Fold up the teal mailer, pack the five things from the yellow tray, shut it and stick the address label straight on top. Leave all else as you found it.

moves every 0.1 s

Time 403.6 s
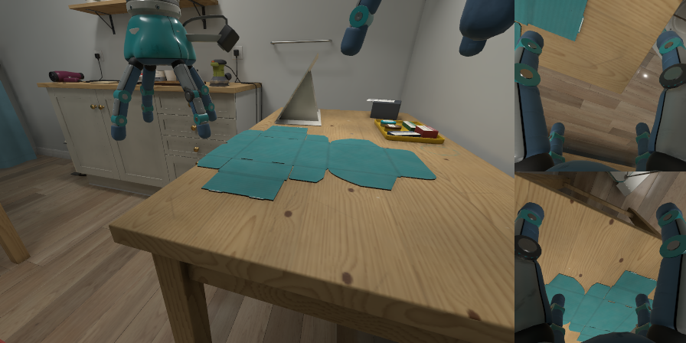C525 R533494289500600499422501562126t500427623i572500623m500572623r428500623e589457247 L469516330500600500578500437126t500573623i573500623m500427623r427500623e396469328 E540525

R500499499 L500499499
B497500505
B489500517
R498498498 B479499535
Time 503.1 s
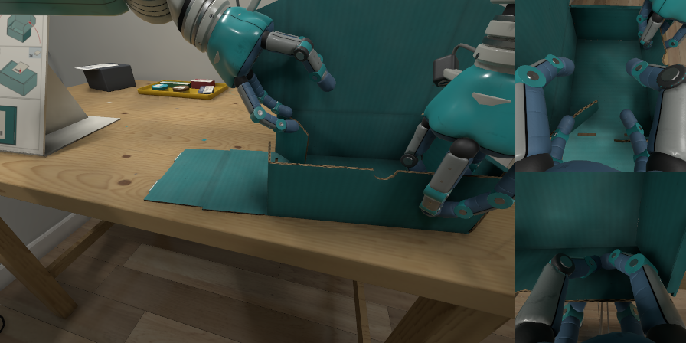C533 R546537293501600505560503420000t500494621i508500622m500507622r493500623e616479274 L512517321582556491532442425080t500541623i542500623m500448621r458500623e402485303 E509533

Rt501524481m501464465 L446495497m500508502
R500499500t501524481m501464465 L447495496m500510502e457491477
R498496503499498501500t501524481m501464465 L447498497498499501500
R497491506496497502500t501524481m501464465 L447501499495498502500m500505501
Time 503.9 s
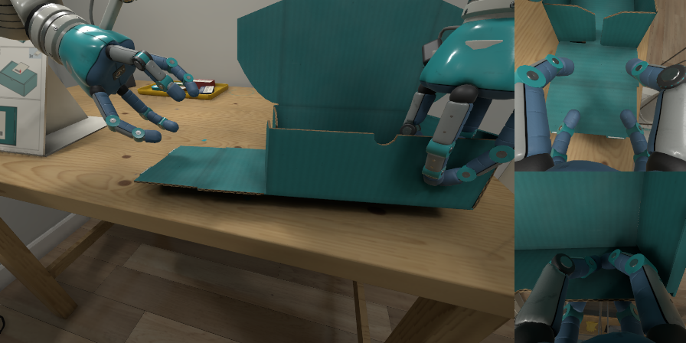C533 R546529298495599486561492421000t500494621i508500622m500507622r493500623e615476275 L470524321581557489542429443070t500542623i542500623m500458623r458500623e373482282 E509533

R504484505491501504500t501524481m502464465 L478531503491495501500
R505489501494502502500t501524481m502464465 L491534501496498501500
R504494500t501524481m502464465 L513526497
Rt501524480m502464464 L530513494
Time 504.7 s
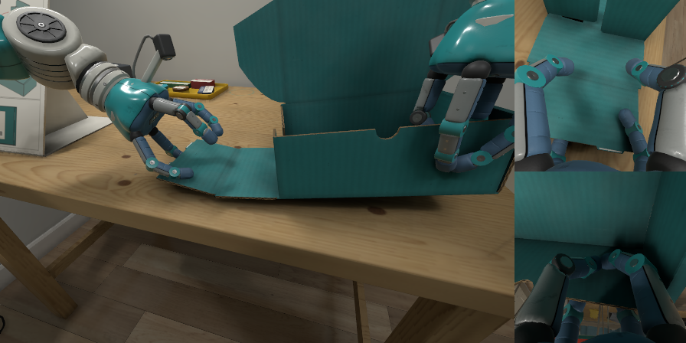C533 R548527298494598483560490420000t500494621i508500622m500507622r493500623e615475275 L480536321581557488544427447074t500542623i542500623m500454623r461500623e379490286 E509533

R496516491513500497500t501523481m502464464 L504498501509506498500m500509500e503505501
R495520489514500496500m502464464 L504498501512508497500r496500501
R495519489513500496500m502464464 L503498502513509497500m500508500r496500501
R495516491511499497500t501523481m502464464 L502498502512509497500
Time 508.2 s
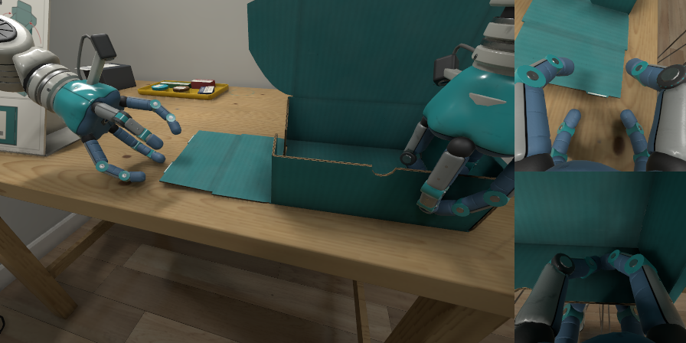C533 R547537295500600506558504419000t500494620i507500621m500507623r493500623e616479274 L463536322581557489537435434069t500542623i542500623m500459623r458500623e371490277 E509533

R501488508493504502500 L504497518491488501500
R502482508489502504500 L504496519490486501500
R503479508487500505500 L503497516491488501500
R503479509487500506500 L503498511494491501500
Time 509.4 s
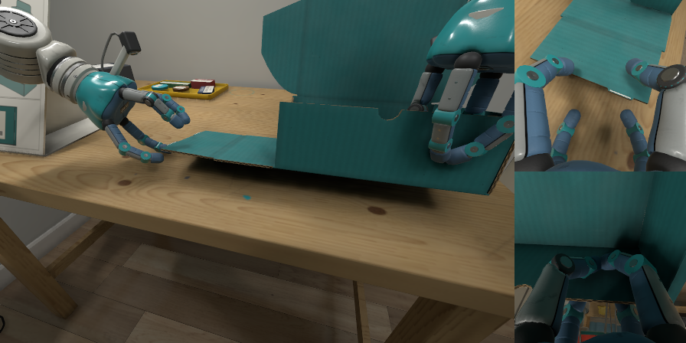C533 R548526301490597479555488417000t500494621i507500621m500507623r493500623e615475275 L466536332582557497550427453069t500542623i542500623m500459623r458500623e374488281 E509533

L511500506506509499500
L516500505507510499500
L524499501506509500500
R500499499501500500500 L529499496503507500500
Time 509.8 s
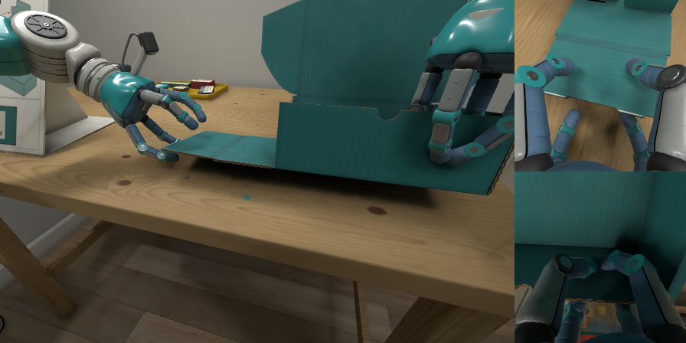C533 R548526301490597479555488417000t500494621i507500621m500507623r493500623e615475275 L472536334582557491542431441069t500542623i542500623m500459623r458500623e380492286 E509533

R499504497504500498500 L528499494502506500500
R498510494508500497500 L522500495502505500500
R497515492512500495500 L513498497503505499500
R496518491514499495500 L507497498505505498500
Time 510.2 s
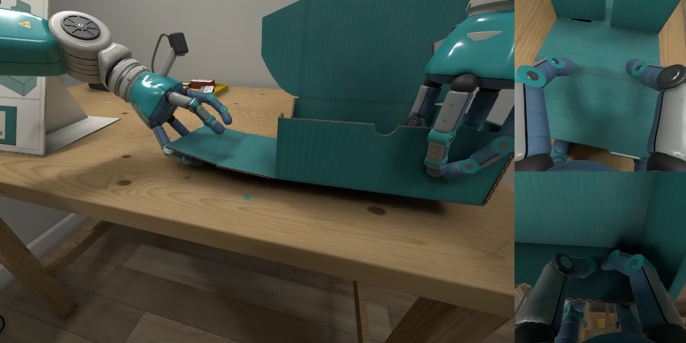C533 R548530299495599489555494416000t500494621i507500621m500507623r493500623e616476274 L482536332581557486536433435069t500542623i542500623m500459623r458500623e386494291 E509533

R495517491513499495500 L504497498507506498500
R496515492511499496500 L503498497509508498500
R498513495507499497500 L503498498508507498500
R499512498 L502498499506505498500r502500500
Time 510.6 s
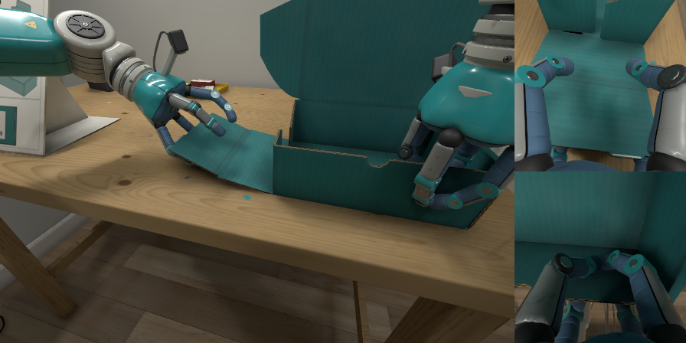C533 R546537297500600505555504416000t500494621i507500621m500508623r493500622e615479274 L483536331581557484527440425069t500542623i542500623m500459623r457500623e387495291 E509533

R500509499
Lr502500499
hold
hold
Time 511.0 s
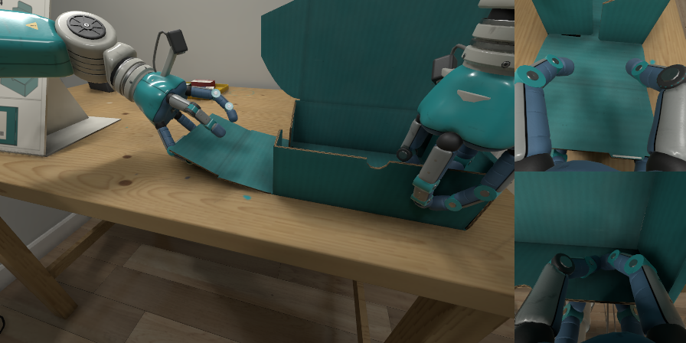C533 R547537297501600506555505416000t500494621i507500621m500508623r493500622e616480274 L483536331581556484525442423069t500542623i542500623m500459623r458500623e387496291 E509533

R501509502 L505488505499504495500r502500500
R501509504 L510476510497507491500
R501509504 L516467509496506487500
R501509504 L521462504496504485500
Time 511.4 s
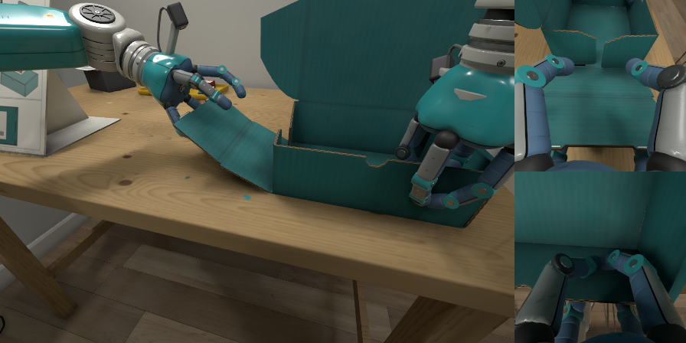C533 R547537298500600505555504416000t500494621i507500621m500508623r493500622e615479275 L488525334587543476510436424069t500542623i542500623m500459623r457500623e392498294 E509533

L526462497497502488500
L532466492498501493500
L538473489r503500501e515491511
L540480489e518490513
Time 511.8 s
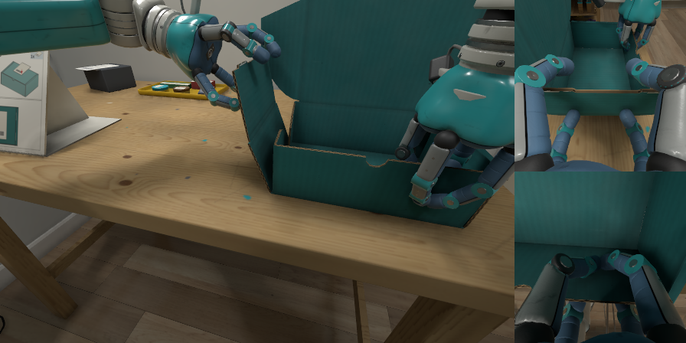C533 R547537298501600505555504417000t500494621i507500621m500508623r493500622e615479275 L503512330590534473503434425071t500542623i542500623m500457623r459500623e398497297 E509533

Re498502501 L539487489r500500501
L535495490r499500500
L521503494500500501500
L507510498500500502500m500502500
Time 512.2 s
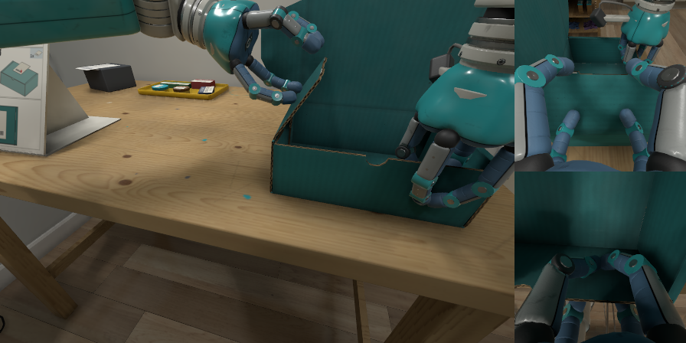C533 R547537298501600505555504417001t500494621i507500621m500508623r493500622e615478275 L514510327590535474504434425070t500542623i542500623m500458623r459500624e406495301 E509533

L496514501501500505500
L490515502503500510500
L490512503504500515500r498500500
L493511503505500519500m500498500
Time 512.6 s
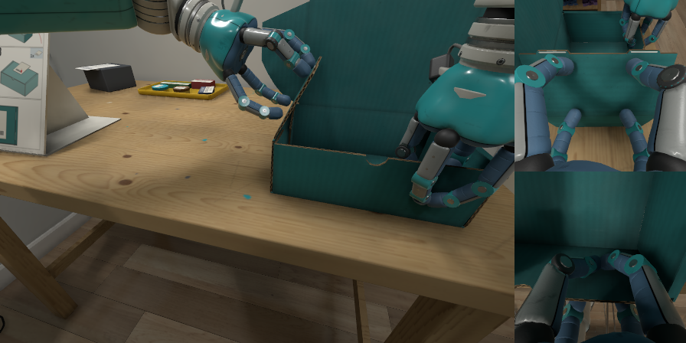C533 R547537298501600505555504416001t500494621i507500621m500508623r493500622e615478275 L511516328583551476515439422068t500542623i542500623m500460623r459500623e405490303 E509533

L497512502506500521500i499500500r499500500
L500516501506500521500m500499500
L505518499506500521500
L508518498506500522500
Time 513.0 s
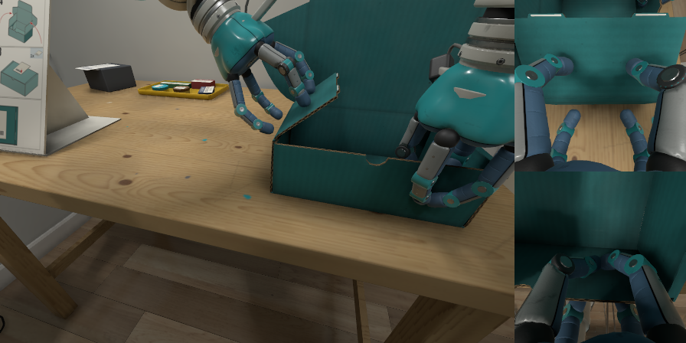C533 R547537298501600505555504416001t500494621i507500621m500508623r493500622e615478275 L511523328563575482531454417069t500542623i543500623m500459623r458500623e410479307 E509533

L510515497506501522500
L510512498506500521500i497500500
L509508498506500517500
L508506498504500513500
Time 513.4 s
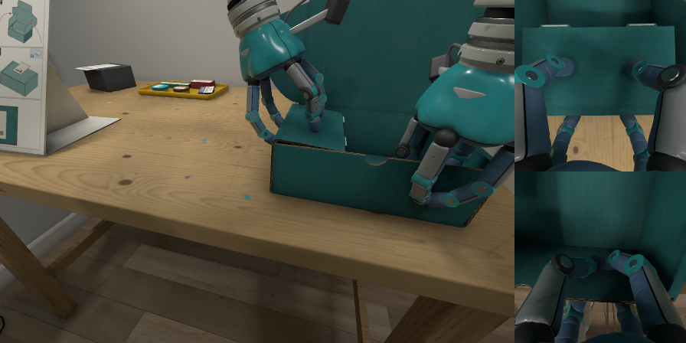C533 R547537298500600505555504417001t500494621i507500621m500508623r493500622e615478275 L514528327540591489542471414070t500542623i542500623m500459623r458500623e423470310 E509533

L504503500502500507500
L502501500
hold
hold
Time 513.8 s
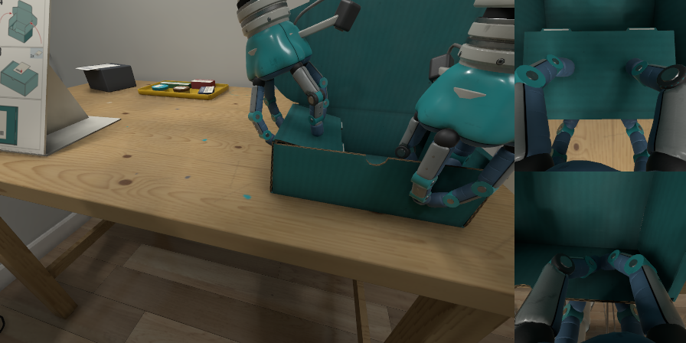C533 R547537298501600505555504417001t500494621i507500621m500508623r493500622e615478275 L514529327536593490543474414070t500542623i541500623m500458623r458500623e427469311 E509533

L501502500500500502500t500495500i495500500
L501505500501500505500
L501508501502500508500t500495500
L500511501502500511500t500494500i495500500
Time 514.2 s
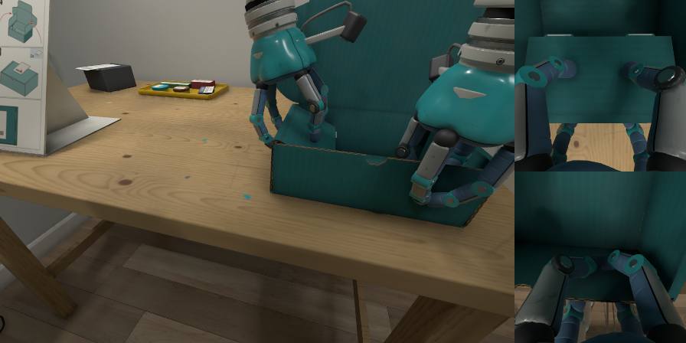C533 R547537298500600505555504416001t500494621i507500621m500508623r493500622e615478275 L514531327528596493546480413066t500537624i539500623m500458623r458500623e430467311 E509533

L499513501503500513500i495500500
L499515501504499514500t500499500i499500500m500501500r501500500
L499514501504499514500t500494498i492500498m500510498r510500498
L499512501504500513500
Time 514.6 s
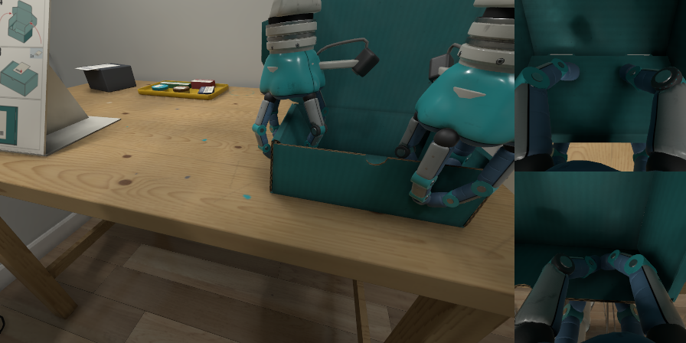C533 R547537298500600505555504416001t500494621i507500621m500508623r493500622e615478275 L513537328508600498549494413056t500533623i534500622m500463622r463500622e440466310 E509533

L499509501503500512500t500493499i492500499m500509499r510500499
L499507501503500509500t500494499i494500499m500506499r506500499
L499504501i495500500m500505500r505500500
L498501501500500500500t500494499i493500499m500506499r506500499
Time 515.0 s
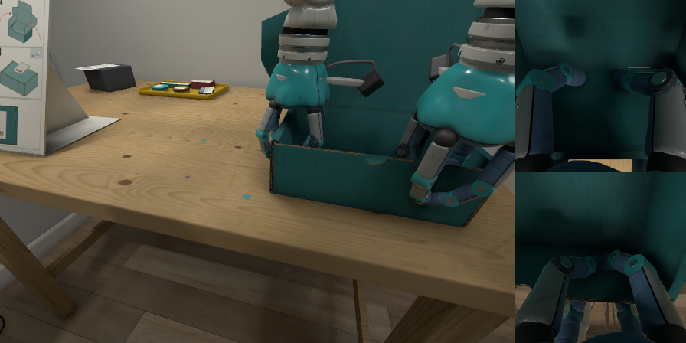C533 R547537298500600505555504417001t500494621i507500621m500508623r493500622e615478275 L513540328498600501549502413043t500527622i528500621m500471621r470500622e447466309 E509533

L497499502498500496500t500494499i493500499m500506499r507500499
L497499502498500494500t500493498i491500498m500507498r507500498
L496498502498500494500t500492498i490500498m500508498r508500498e486497502
L496498502498500494500t500491498i488500497m500509498r509500498e487498502
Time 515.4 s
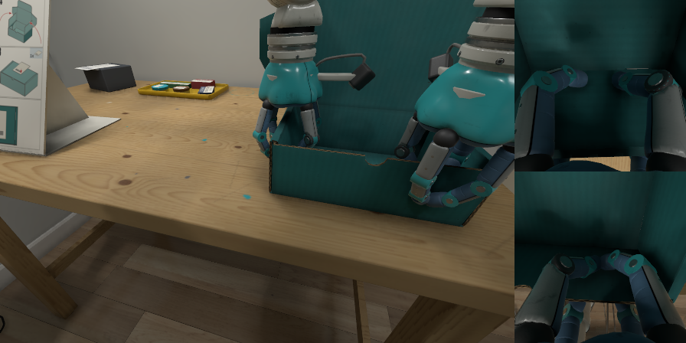C533 R546537298500600505555504417000t500494621i507500621m500508623r493500622e615478275 L512539328506600498549496413036t500524622i525500622m500475621r475500621e442466310 E509533

L497498502499500495500t500491497i487500495m500509497r509500497e490501502
L498499502499500497500t500490497i486500495m500510497r510500497
L498498502t500489495i485501493m500511496r510500496
Lt500488495i484501493m500512496r511500496
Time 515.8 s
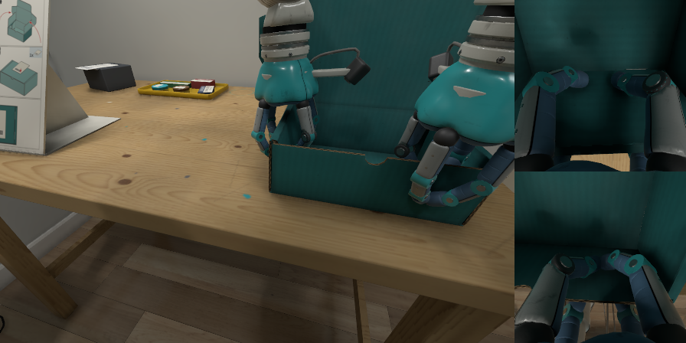C533 R546537298500600506555504417000t500494621i507500621m500508623r493500622e615478275 L512539328510599497548493413034t500524622i524500622m500476621r476500621e439466310 E509533

Li483501492m500513495r512501495
L499498502t500487494i483501492m500514494r513501494
Li483501492m500515494r514501494
Lt500488494i483501492m500516493r515501493
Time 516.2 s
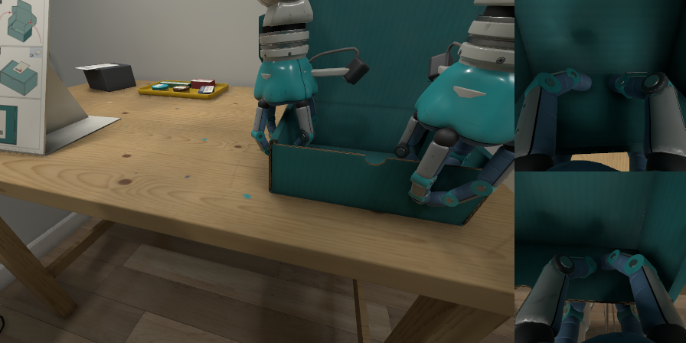C533 R546537298500600506555504417000t500494621i507500621m500508623r493500622e615478275 L511539328510599497548493413029t500520621i521500621m500478620r478500620e439466310 E509533

L500501501i483501492m500517492r516501493
L500504500t500489495i483501492m500517492r516501492
Lt500489495i484501492m500517491r516501492
L501502500i484501491m500518490r517501491
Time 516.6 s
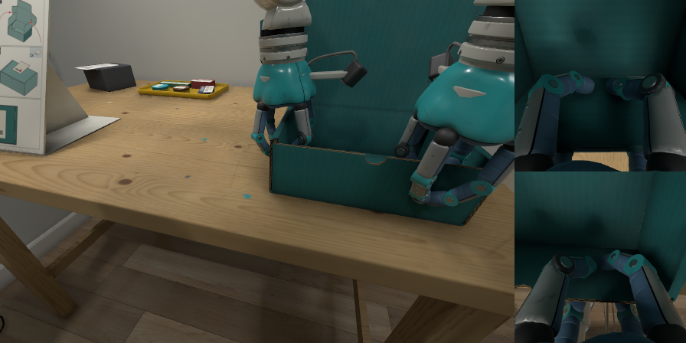C533 R546537298500600506555504417000t500494621i507500621m500508623r493500622e615478275 L511540328510600498549493413023t500517620i517500620m500481620r481500619e439466310 E509533

Lt500490495i484501491m500518490r517501491
Lt500490495i484501491m500519489r518501490
Li485501491r518501490
Lt500492496i487501493m500518490r517501490
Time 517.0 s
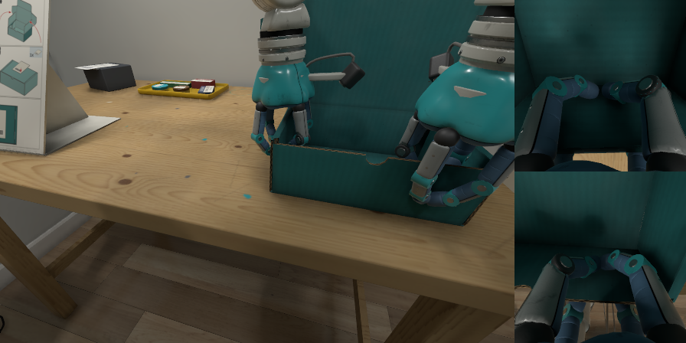C533 R547537298501600505555504417000t500494621i507500621m500508623r493500622e615478275 L511540329509600498549494413013t500512618i512500617m500485617r485500617e439467310 E509533

Lt500492494i485500490
L504496498t500491494i484500489m500517490r517500490
L504492498t500490493i483500488m500518489r518500489
L504491498i482500487m500519488r519500488
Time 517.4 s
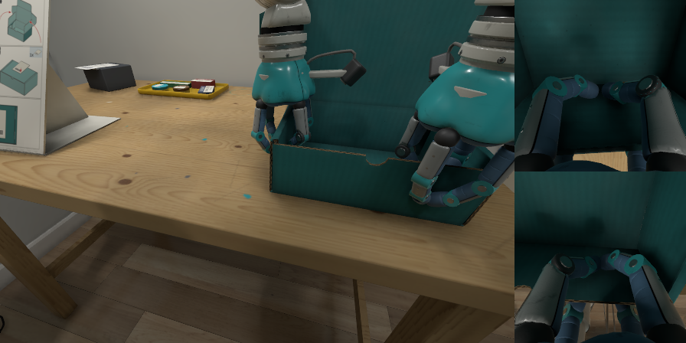C533 R546537298501600505555504417000t500494621i507500621m500508623r493500622e615478275 L511539329509600498549494413013t500512618i512500617m500485617r485500618e439466310 E509533

Lt500489492i481500486m500520487r520500486
Lt500488491m500521486r521500485
Li480500485m500522486r522500484
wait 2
L503499498
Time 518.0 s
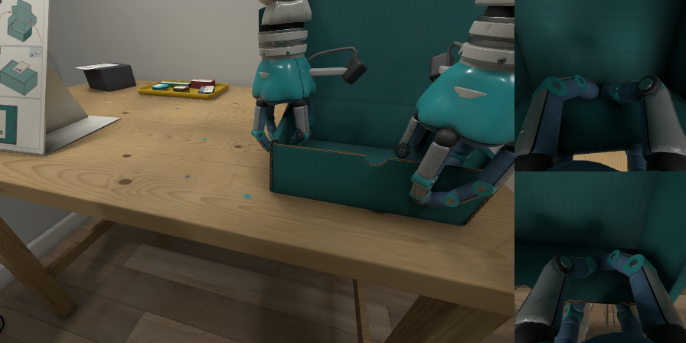C533 R546537298501600506555504417000t500494621i507500621m500508623r493500622e615478275 L511538329509600498548494413013t500511617i512500617m500485617r485500618e439466310 E509533

L503504499
L503505498
hold
hold
hold
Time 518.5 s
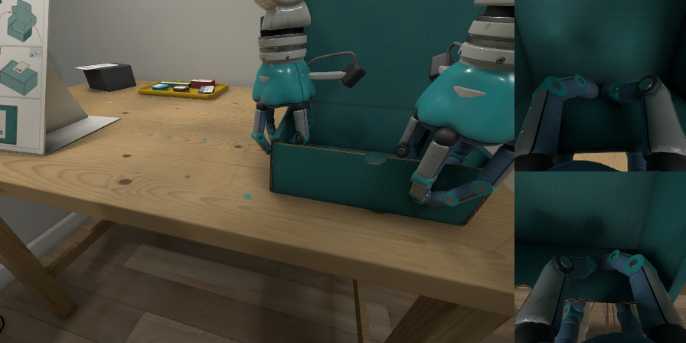C533 R547537298501600505555504417000t500494621i507500621m500508623r493500622e615478275 L511540329509600498549494413013t500511617i512500617m500485618r485500618e439466310 E509533

Lt500491494i483500489m500518489r518500489
Lt500501501i496500498m500507498r506500498
L502495497500500500500t500510505i509500505m500494504r494500504
L501487497500500501500t500513506i513500506m500491506r490500506
L500475498500500501500t500512505i514500506m500489505r489500505
L499466500t500505502i508500503
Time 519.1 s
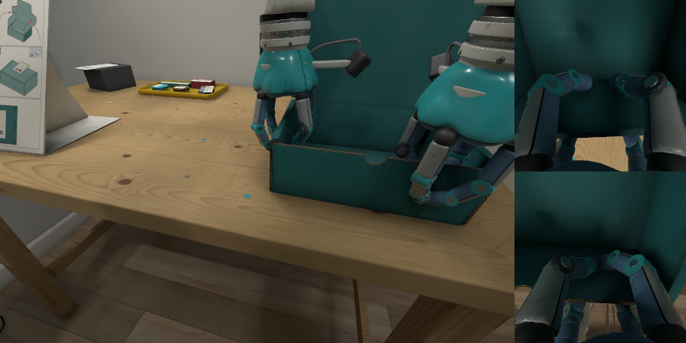C533 R546537298500600506555504417000t500494621i507500621m500508623r493500622e615478275 L511534328508600498549495413032t500523623i522500623m500477623r477500623e439463310 E509533

L501464500t500501500i502500500m500498500r498500500
L504467499499499499500
L508478498499500498500r501500500
L511493498499500498500
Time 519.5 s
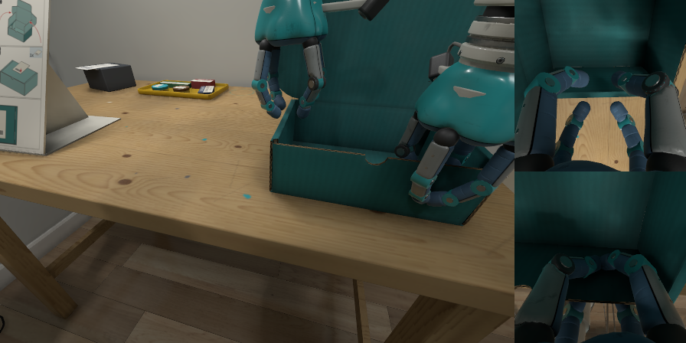C533 R546537298501600506555504417000t500494621i507500621m500508623r493500622e615478275 L512522328509600498549494413035t500524623i524500623m500475623r475500623e438457310 E509533

L510505498
L506511499
L502512500
L501513499
